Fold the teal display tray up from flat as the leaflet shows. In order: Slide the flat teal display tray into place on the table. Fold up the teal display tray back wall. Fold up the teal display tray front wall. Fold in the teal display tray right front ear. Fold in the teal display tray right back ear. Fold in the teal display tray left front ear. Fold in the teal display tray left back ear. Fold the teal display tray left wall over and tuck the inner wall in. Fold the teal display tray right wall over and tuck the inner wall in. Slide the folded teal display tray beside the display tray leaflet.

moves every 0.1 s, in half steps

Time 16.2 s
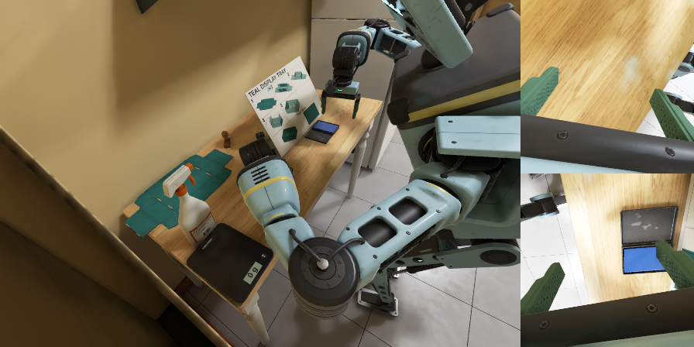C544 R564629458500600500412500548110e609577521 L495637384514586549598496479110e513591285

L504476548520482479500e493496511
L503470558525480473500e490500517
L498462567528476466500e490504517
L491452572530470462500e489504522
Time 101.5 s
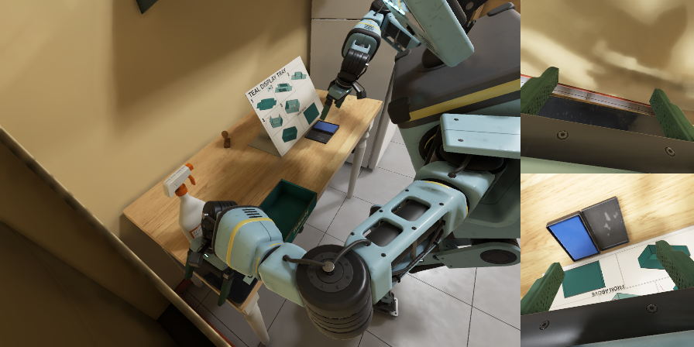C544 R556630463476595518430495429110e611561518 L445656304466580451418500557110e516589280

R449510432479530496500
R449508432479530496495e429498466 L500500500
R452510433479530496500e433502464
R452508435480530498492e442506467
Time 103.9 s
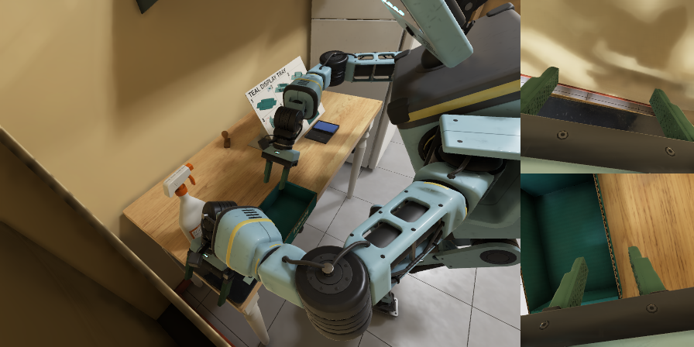C544 R494641380470586459420500559050e556585466 L445656304466580451418500557110e516590280

hold
hold
hold
hold
R498536500502498500490 L496518499496500500500
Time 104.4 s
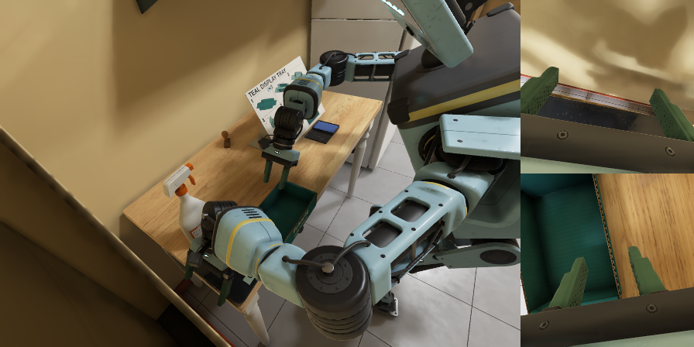C544 R494641380469586459419500559050e556585466 L445656304466580451418500557110e516590280

R496570500502498498466 L494534497
R496568500 L496532498498502500500
R498540500 L502520504
R502518500 L505508505
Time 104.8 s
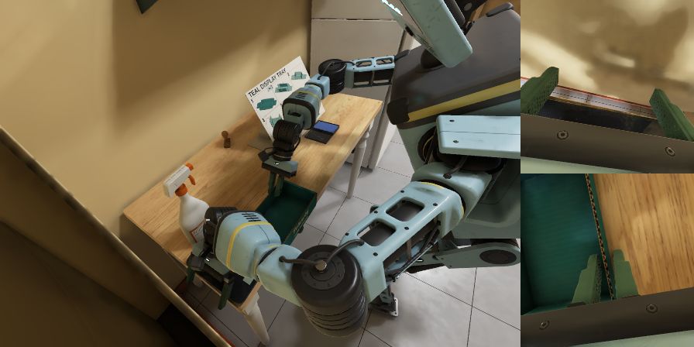C544 R493654381471587459419500558016e556592464 L444662304465579449418500557110e515592281

hold
hold
R500500500500500500484
hold
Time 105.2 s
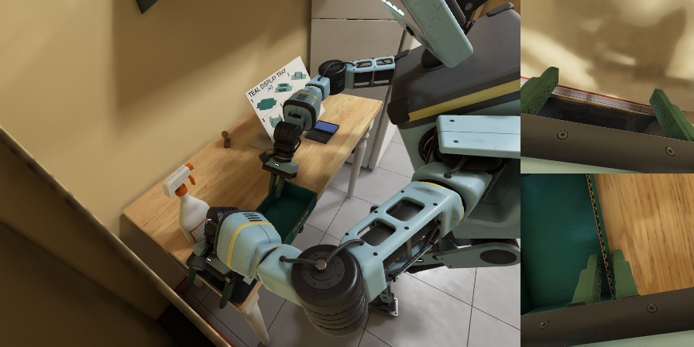C544 R494654380471587459419500558010e556592464 L445662304465579450418500557110e515592281

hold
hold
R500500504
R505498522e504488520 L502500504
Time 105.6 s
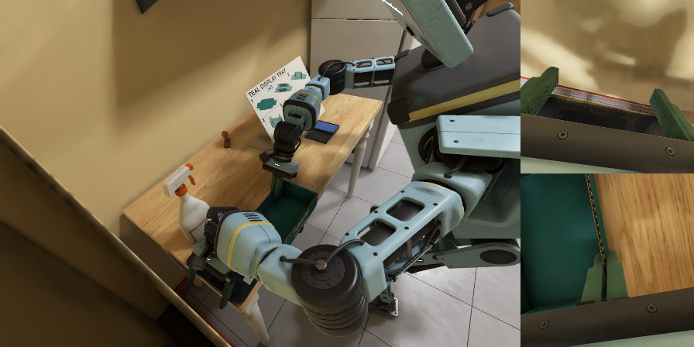C544 R494654381471587459419500559002e556592464 L445662304465579450418500557110e515592281

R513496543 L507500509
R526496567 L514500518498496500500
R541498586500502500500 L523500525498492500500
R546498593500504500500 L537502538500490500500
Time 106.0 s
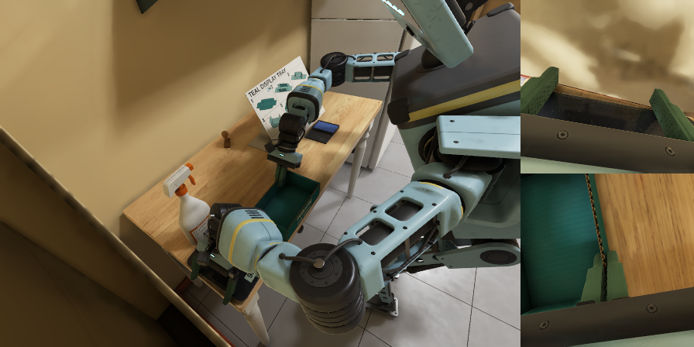C544 R499654394470586460419500559003e561589478 L447662307466578448416501555110e515592282

R548500593500504500500 L548502547502488500500
R548502593500504500500 L551504552502486500500e487498522
R548502593500504498500 L549504556500486498500
R546502595e561488573 L547506559502486496500
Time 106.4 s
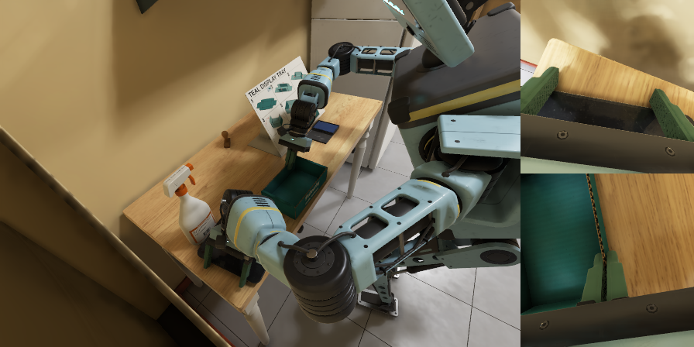C544 R510654414468586460421500562002e573588496 L457661316471578444411499546110e512592286

R546502595500504500500 L546506563502488496500
R548502593502504500500 L542506563502488498500
R548502593500504498500 L538506566502490498500
R546502595500504498500e581494557 L532506567502492498500
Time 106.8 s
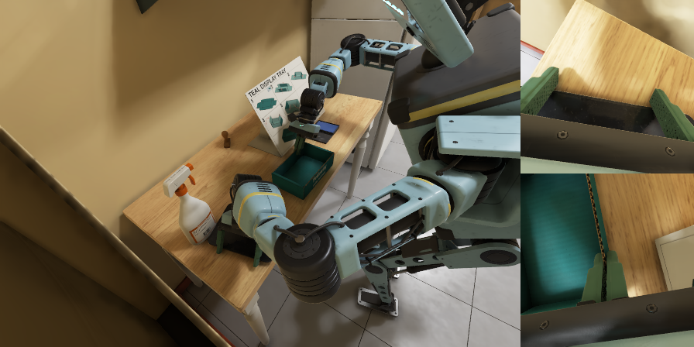C544 R520654435467586461423500564002e589586511 L465661328476578442407499537110e508594294

R543504589e578492547 L528508567502494498500
R532504567 L524506564502496498500
R521506542502500500540 L518506564501498496500e484502550
R508508519502500500540 L514506567e481492561
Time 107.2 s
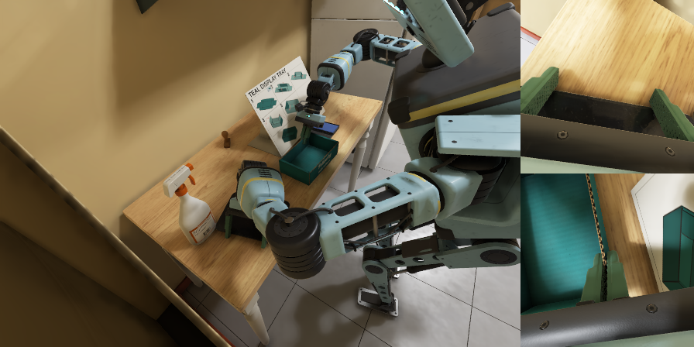C544 R528654450467586462424499565010e603586519 L470661342479578441406499534110e505596304

R501504506500500500535 L512506569e482478565
L508506567502504498500e484476566
L504506568502506498500
L503506570502508498500
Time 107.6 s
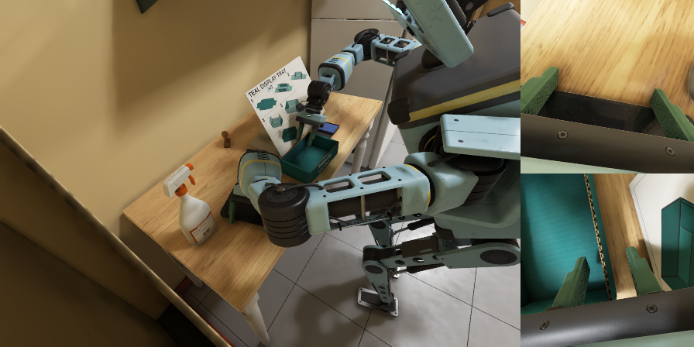C544 R528655450467586462424499565045e603586519 L471661353478578441406500535110e502592317

L501506570502508498500
L501506558500506500500
L501506544502504500500
L501506526
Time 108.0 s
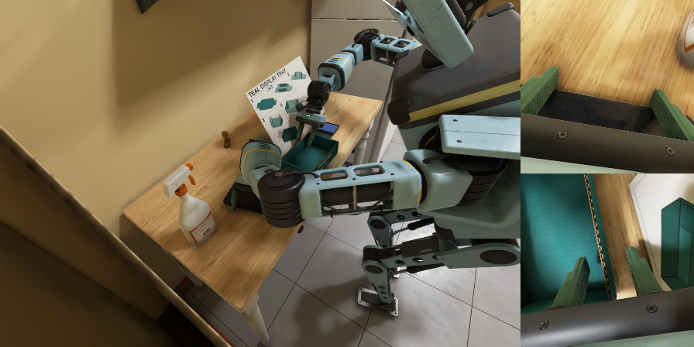C544 R528655450467586462424499565045e603586519 L471661366476578442408500539110e501593328

R498492500500500500505 L499500508
R498454500 L495474493506502497500e498462484
R500414500500500500514 L493442479510502497500e499436460
R502398498 L507414473517500494500e503438439
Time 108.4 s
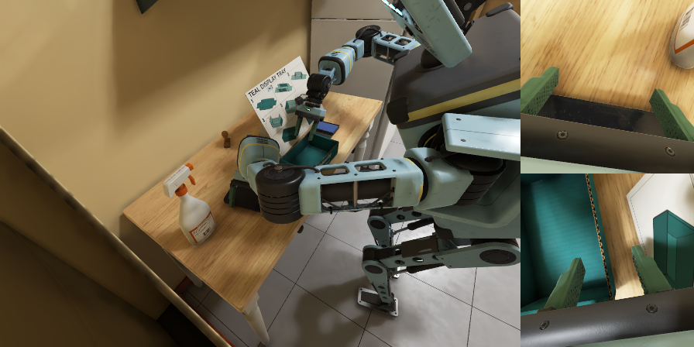C544 R527645451467586462424499565060e605581520 L470655365476580445408500540110e501586324

R508404499502500498530 L527406476523500489500e510432430
R539426507509500491500 L538404483525500489500e515432428
R576446515516500486536 L547408490525500489500
R595464521520500481500 L553420489525500487500
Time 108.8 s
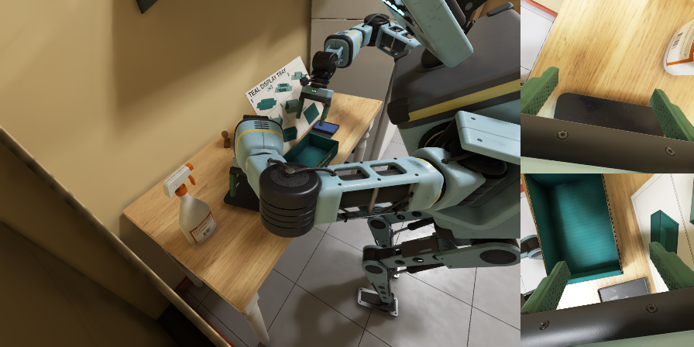C544 R536628452472590468424499565103e610572521 L478635362483590461408500540110e504573309

R589474521520500481500 L553434489523500489500
R554488514513500488500 L533462492513500492500
R519498504
R502504502 L500500500
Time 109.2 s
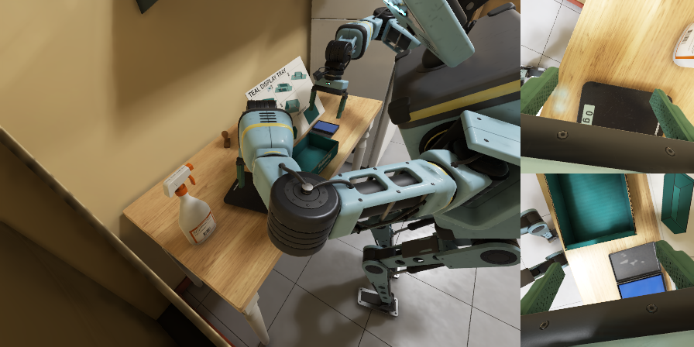C544 R548624455479595477425499566110e616569522 L485626360487595471408500540110e507571301

hold
hold
L500500500
hold
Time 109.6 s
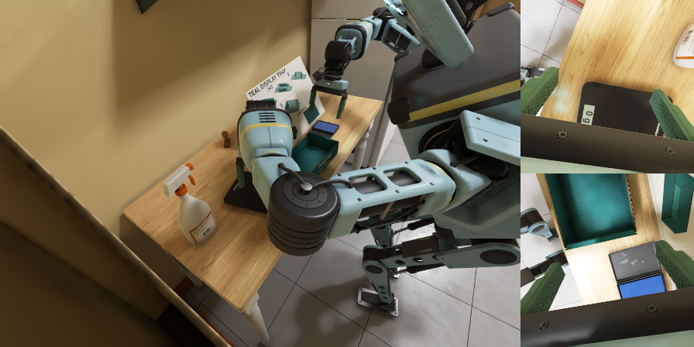C544 R549625455479595477424500565110e616569522 L485626360488595471408501540110e507571301

hold
hold
hold
hold
